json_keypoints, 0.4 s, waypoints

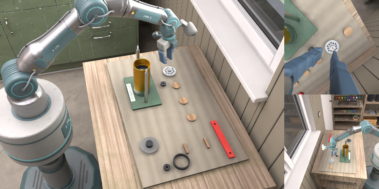R 678 288 133, 9 8 -99, 73 67 12, 28. Base. Camera 492 -837 1182, 3 64 -77, 100 -4 0
{"arm": {"points": [667.9, 278.9, 251.9, 660.6, 272.2, 129.9, 695.8, 304.3, 135.5]}, "base": [0.0, 0.0, 0.000]}

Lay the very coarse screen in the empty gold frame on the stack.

{"arm": {"points": [690.3, 295.7, 178.3, 685.2, 290.0, 56.2, 718.1, 324.3, 62.6]}}
